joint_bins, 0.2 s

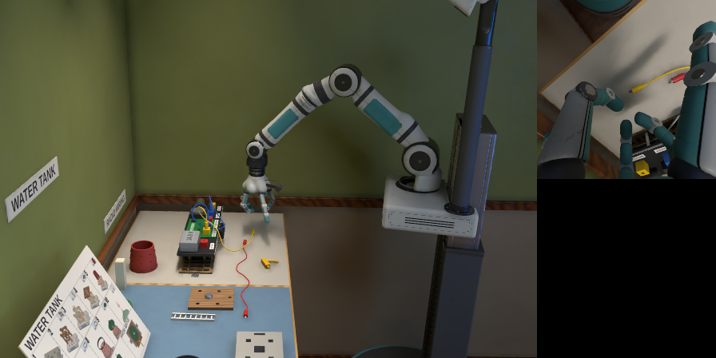R joints 4 43 94 -3 43 -18, 634 -53 88, 0 -3 -100, 97 26 -1, 24, tips 0 -20 133, 113 -37 129, 12 16 133, -12 16 133, -113 -37 129. Torso joints 707. Base. Camera 165 1856 902, 21 -92 -33, -97 -23 3

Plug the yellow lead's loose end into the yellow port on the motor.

132 136 127 136 122 123 39 128 128 128 128 128 128 128 128 128 128 128 128 128 128 128 128 128 128 128
